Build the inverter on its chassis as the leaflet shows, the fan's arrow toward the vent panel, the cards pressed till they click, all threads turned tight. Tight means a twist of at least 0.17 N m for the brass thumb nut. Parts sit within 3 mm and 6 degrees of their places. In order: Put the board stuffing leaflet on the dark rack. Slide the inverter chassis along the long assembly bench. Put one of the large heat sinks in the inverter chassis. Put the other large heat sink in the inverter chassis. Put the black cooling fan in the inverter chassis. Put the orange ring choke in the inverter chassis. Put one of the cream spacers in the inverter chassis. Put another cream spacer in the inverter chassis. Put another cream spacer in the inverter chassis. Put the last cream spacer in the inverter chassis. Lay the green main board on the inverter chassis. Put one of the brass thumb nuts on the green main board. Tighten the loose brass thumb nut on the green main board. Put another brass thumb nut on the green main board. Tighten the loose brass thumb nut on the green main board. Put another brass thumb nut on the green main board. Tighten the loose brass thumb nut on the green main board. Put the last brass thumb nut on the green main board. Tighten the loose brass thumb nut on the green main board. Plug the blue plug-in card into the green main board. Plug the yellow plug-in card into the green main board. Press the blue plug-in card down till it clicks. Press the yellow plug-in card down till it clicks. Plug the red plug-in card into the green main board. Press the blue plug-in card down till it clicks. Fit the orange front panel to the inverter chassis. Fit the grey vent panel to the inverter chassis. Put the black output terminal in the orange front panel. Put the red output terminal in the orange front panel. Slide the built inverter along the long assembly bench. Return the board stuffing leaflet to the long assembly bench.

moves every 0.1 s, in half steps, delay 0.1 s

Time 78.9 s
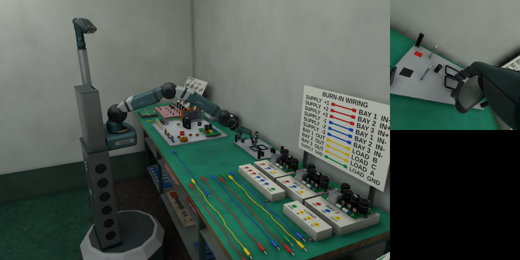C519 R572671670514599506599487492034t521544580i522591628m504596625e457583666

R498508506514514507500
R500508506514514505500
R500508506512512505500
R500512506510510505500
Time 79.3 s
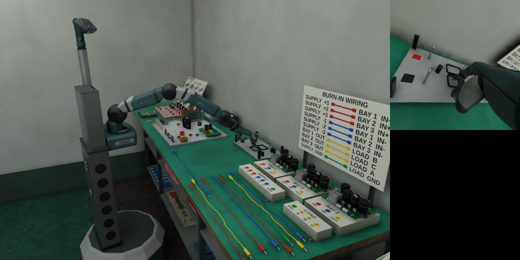C519 R572672672510598515598493480034t521544580i522591628m504596625e458585666

R498514504506506502500
R500514502
R500514500502502500500
hold
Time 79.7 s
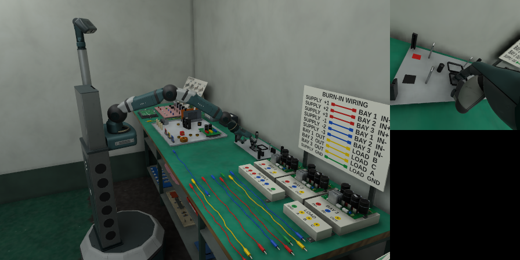C519 R572675673510598518597495477034t521544580i522591628m504596625e459586666

Rm500500501
hold
Rm499500502
hold
Rm498501501
R498508502
R496510500m498502499
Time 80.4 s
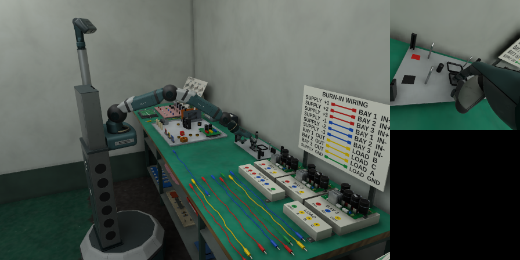C519 R572675673511598518597494476033t521544580i522591628m504595626e459586666

R494510500m498502499
R490510497m498502498
R488508499m498500499
R488508497m499496500
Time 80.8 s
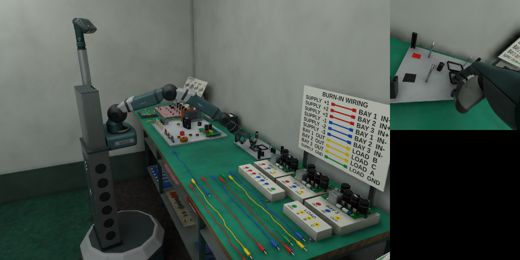C519 R570675672511598518597494476036t521544580i522591628m503600624e458585666

R488508497m500492502
R486510497m501488503
R484510499m501484504
R480512497i500507498m501482503
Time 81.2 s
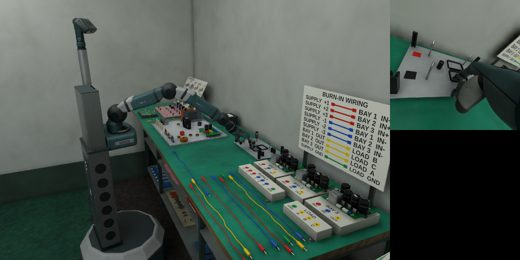C519 R569675672511598518597493476037t521544580i522592628m505601625e457583666

R476514496i500511497m499479502
R474516496502502506500m498475500
R472516496i500507498
R476518494i500506498
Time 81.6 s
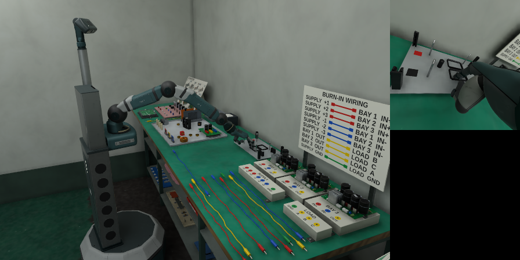C519 R567675672512598517597492477043t521544580i522599626m508607626e456580666

Ri500507498
R486522495501502508500m496471500
R486520495i500507498
hold
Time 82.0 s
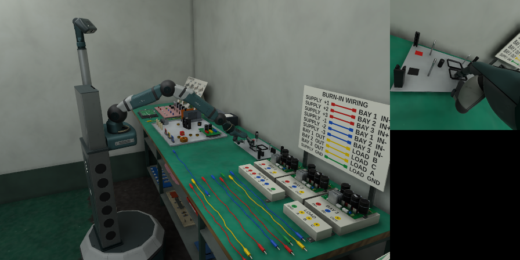C519 R566675672513598517597491477046t521544580i522605625m508606626e456579666

hold
R500518498
R512512501
R514494503
R510470503499500508500
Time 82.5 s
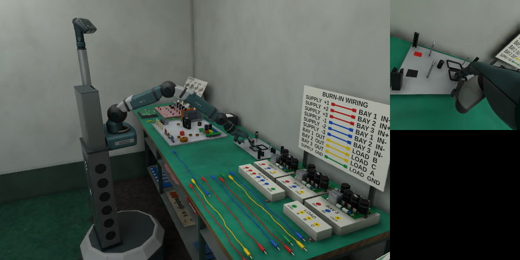C519 R568674672512598517597492477042t521544580i522606624m506597627e457582666

R508438497496496506500
R509416487492492501500
R517426479486486501500
R522448473482482503500
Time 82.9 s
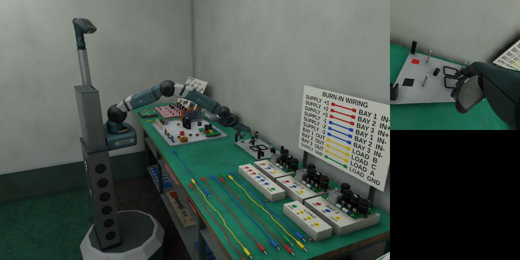C519 R570664671510598515598494480032t521544580i522606624m504578626e455579666

R522464473482482501500
R518472477484484501500
R513480483488488499500
R509488489492492499500
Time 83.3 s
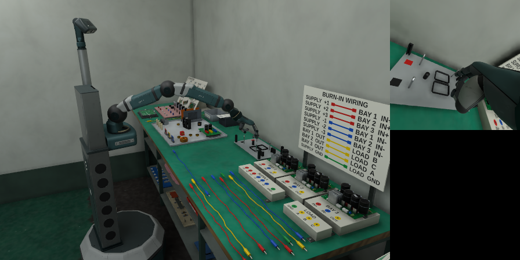C519 R575654665507600502600493494032t521544580i522606624m504577626e457581664

hold
R500498500
hold
hold
hold
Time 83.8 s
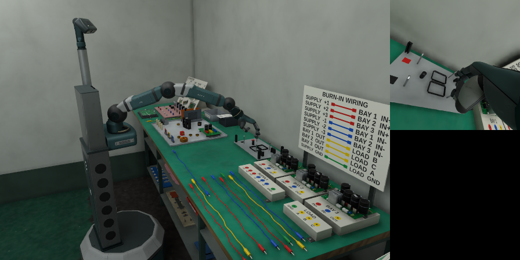C519 R575653664507600500600493497032t521544580i522606624m504577626e457581664

Rt500500508i499501499m500495498
Rt498491529i497501499m500479487
Rt496467543i495501500m501471471
Rt495449535i494502499m502473457
Rt497454517i496502499m502488465
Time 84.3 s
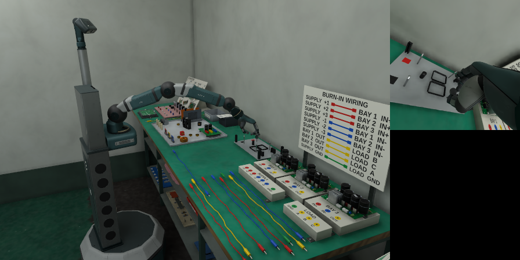C519 R575653664507600500600493497035t518529617i518605624m505552606e457581664

Rt498472501m501496481
Rt499487497m500498493
Rm500499495
Rt500507501i500495502
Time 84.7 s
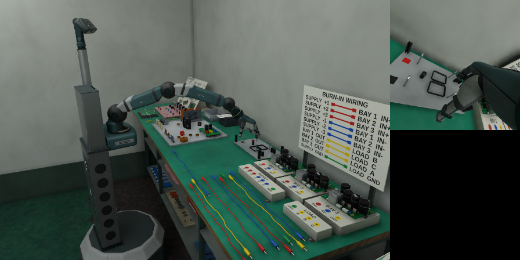C519 R575653664507600500600493497070t515490624i515606624m506543578e457581664

Rt500515501i500489502
Rt500515501i500489501
Rt500511500i500488500
Rt500511500i500490500
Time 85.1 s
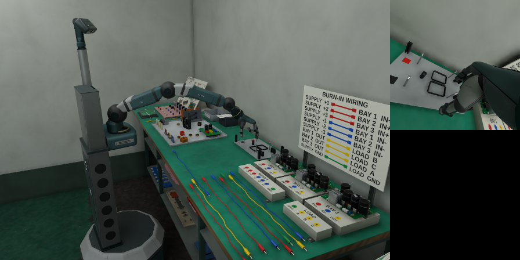C519 R575653664507600500600493497051t515503625i515594626m506544574e457581664

Rt500512500i500488500
Rt500512500i500488500
Rt500510500i500489500
Rt500509500i500488500
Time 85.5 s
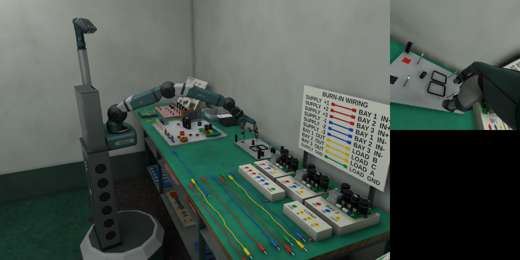C519 R575653664507600500600493497029t515517625i515578626m506544574e457581664

Rt500508500i500488500
Rt500509500i500489500
Rt500504500i500494500
Rt500505500i500496500
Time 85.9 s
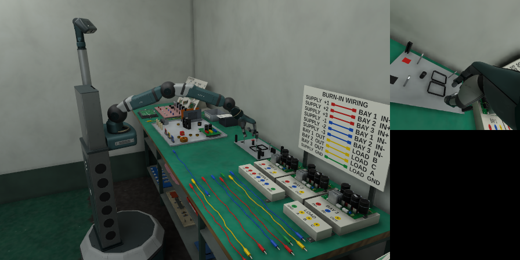C519 R575653664507600500600493497013t515527625i516566626m506544574e457581664

Rt500504499i500495499
Rt501510497i501490497m500500497
Rt500501500i499500500m500499500
Ri499503501m500500501
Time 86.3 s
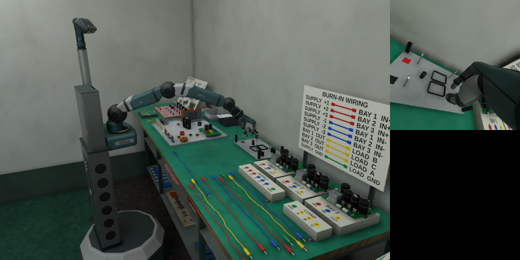C519 R575653664507600500600493497003t516533623i516559624m506544573e457581664

hold
hold
R513502479496500494500i500501500
R527506458493498486500
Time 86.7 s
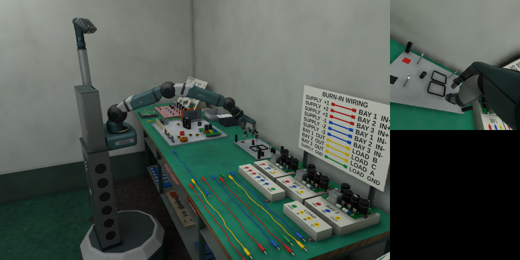C519 R576653664508600500600492497009t515530625i515564626m506544575e457581664

R540512439489498479500
R547516427488498475500
R545528433487498477500
R534538446489500481500
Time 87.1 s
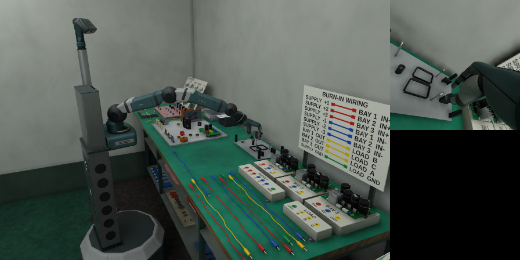C519 R586657649524597491597476500009t515530625i515564626m506544575e460591658

R522536467493500487500
R511526481
R505514492498500496500
hold
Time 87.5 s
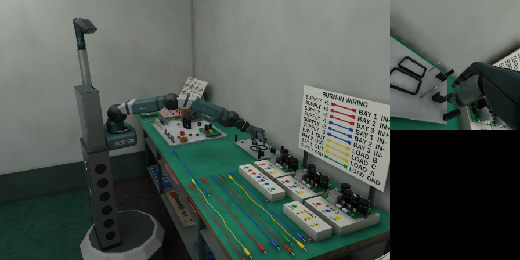C519 R589662644529595488596471501009t515530625i515564626m506544575e461597656

R500500500
hold
hold
R500520500
R500538500
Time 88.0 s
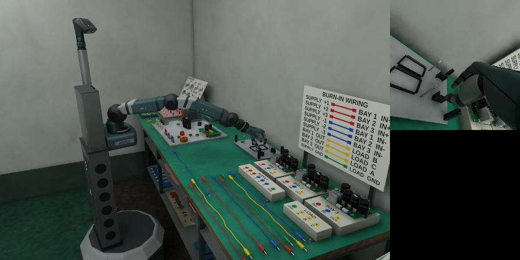C519 R589663644530594488595470501009t515530625i515564626m506544575e461597656

R500544500500500502500
R498536498
R498526500
R500522500
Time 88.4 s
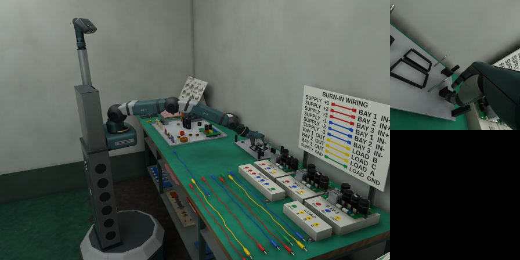C519 R589670644529595487596470501009t515530625i515564626m506544575e462602656

R502512500
R500506500
hold
hold
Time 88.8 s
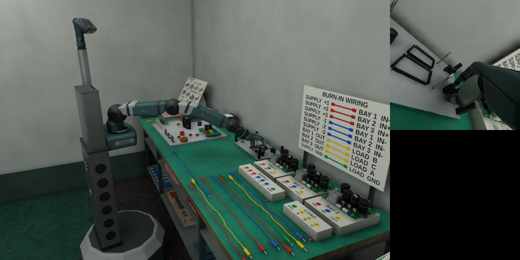C519 R589673644530595487595470501009t515530625i515564626m506544575e463605656

R500500500t500506500i501495500
hold
Rt500506500i501494500
Rt500505500i500494500
Rt500505500i500495500
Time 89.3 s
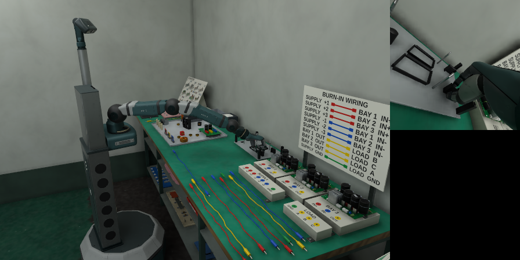C519 R589673644529595487596470501001t515535625i516559626m506544575e463605656

Rt500500499i500494500
Rt500503499
Rt501515494i502486494m500500498
Rt503528489i505475487m500500497
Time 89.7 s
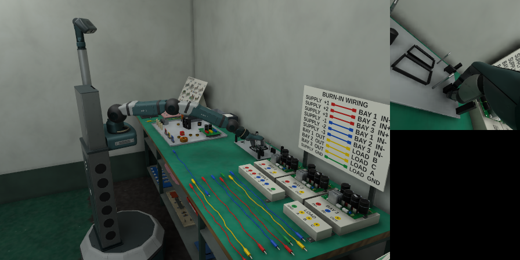C519 R589673644530595487595470501000t515536625i516555626m506544575e463604656

Rt503524490i504479489m500500497
Rt503516494i503486493m500500497
Rm500500497
Rt503517494i502483493m500500497
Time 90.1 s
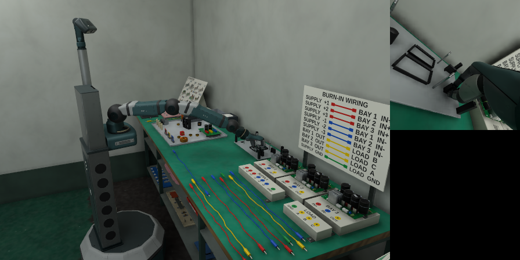C519 R589674644529595487596471501000t514539624i517553625m506544571e463605656

R498498500t504522491i503478490m500500497
R490498499t504526488i504475487m500500497
R484498497502502500500t505524489i505476487m500500497
R478496497502502502500t504516494i504480491m500500497
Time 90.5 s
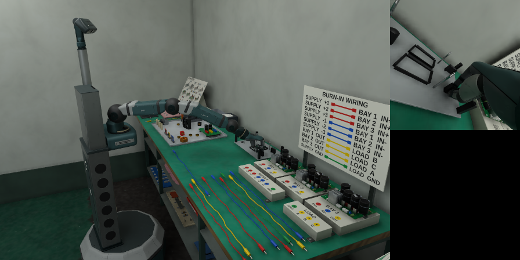C519 R588674644530595487595470501000t514542623i516555626m506544567e462602656

R476496496502502502500t505518493i505475488m500500497
R474494496504502502500t505520491i506470485m500500497
R476496496504504502500t506523489i507467482m500501498
R476496496t507526486i508464479
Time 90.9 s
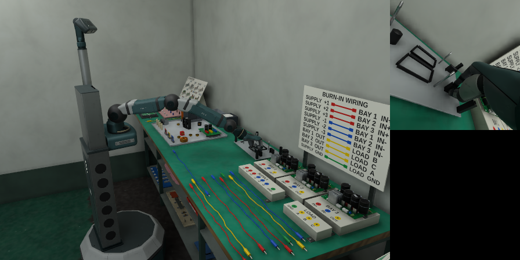C519 R585674644529595489596471499000t514543623i516557626m506544564e461597656

R480494497t507527486i508463478
hold
Ri507464480
hold
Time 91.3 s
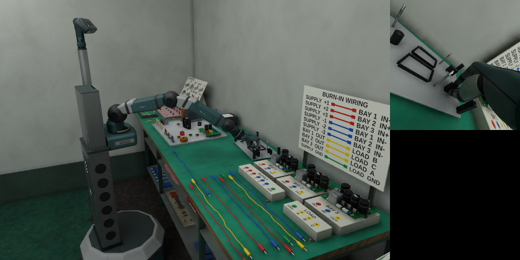C519 R582674643528595489596472498000t514543623i516556626m506545563e460593656

hold
R498496498i507464478
hold
hold
R482496499504502502500t507528485i507465479
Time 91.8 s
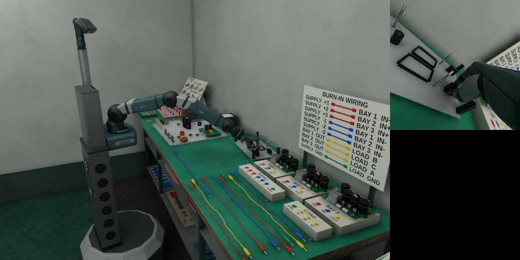C519 R582674643528596489596472498000t514543623i517555626m506545563e460593656

R462496497506506504500t506522489i505471484m500500499
R448496497508506505500t505514494i504477489
R442494498508506505500t505517493i505473487
R442496498508506505500t505519491i506467482
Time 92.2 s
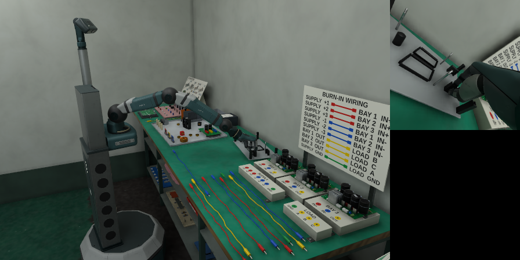C519 R575673643526596492596474493000t515544623i516557626m506545562e457584655

R442496496508506505500t506522489i508464480
R442496496508506507500t506525487i509461477
R440496496508508507500i508463479
R440496494508508505500i508463478
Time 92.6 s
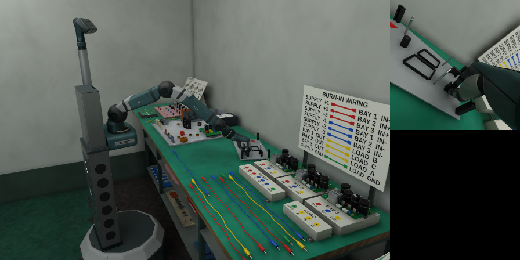C519 R566673643523597495597477488000t516544623i516557626m506545562e454578655

R440496494508508505500
R440496492506508506500
R440496492506508506500
R440496492508508507500t503524487
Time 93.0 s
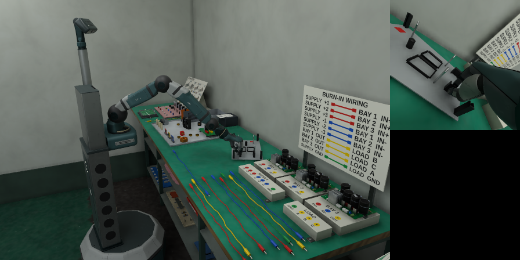C519 R555673643520598499596480483000t517544623i516557626m506545562e450570655

R442496494508508505500
R450496495506506504500
R460496493504504504500t501523488
R474496494
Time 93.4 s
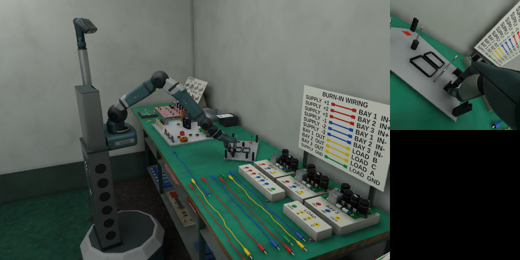C519 R545673643517598502596484477000t519544623i516557626m506545562e445563655

R484496493502502502500
hold
R492498495t500524488i508462477
R498498500500500500500
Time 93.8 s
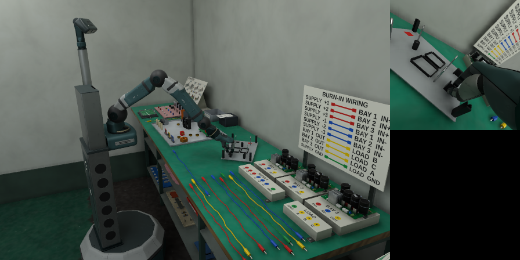C519 R543673642517599503596485476000t519544623i516556626m506545562e445563655

R500498500
hold
Rt500526486i508463477
Rt500523489i507468482
Rt500510496i503486494
Rt500499500i500501500
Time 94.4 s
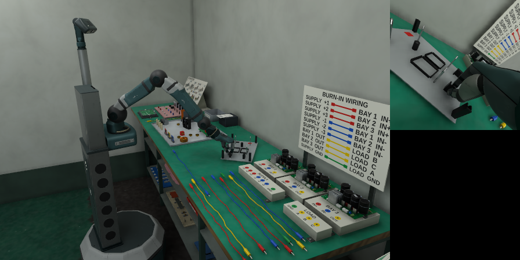C519 R543673642517599503596485476000t518542623i516555626m506545562e445563654

Rt500497500i499503500
Rt500496500i499504500
Rt499491500i499507499m500499504
Rt498491500
Rt498494501i499504500m500499508
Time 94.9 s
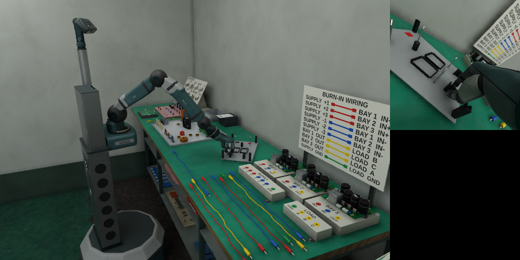C519 R543673642517599503596485476000t518537624i516560626m506545563e445563655

Rm500500504
hold
Rt499500500i500499500m500500502
hold
Rm500500502
R500498500t500496500i500502500m500500502
